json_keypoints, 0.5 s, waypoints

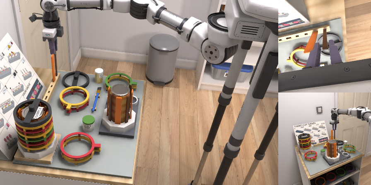R 908 -119 180, 0 0 -100, 2 -100 0, 21. Base. Camera 470 1077 1005, 3 -77 -64, -99 -11 8
{"arm": {"points": [907.9, -118.6, 300.1, 907.9, -98.0, 180.1, 908.6, -139.0, 180.1]}, "base": [0.0, 0.0, 0.000]}

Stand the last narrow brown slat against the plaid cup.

{"arm": {"points": [908.7, -119.3, 291.4, 908.7, -108.4, 171.5, 909.0, -128.5, 171.4]}, "base": [-0.1, 0.3, 0.000]}
